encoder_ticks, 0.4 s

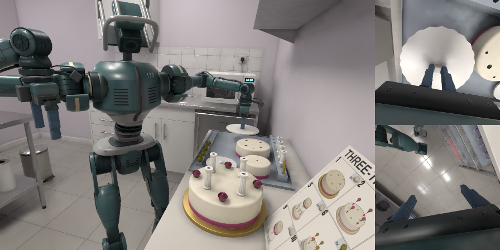R joints 111 78 -82 129 -68 109 -51, 301 -307 253, 0 0 -100, 96 29 0, 110. L joints 91 124 -95 111 88 -86 28, 183 581 93, 0 0 -100, 64 -77 1, 19. Torso joints 429. Base. Camera 927 -282 438, -79 53 -30, 54 84 4
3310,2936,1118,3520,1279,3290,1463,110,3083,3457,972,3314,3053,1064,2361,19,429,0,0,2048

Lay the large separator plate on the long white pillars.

3313,2934,1120,3518,1282,3293,1463,110,3082,3366,1071,3412,3099,975,2550,11,426,0,0,2048
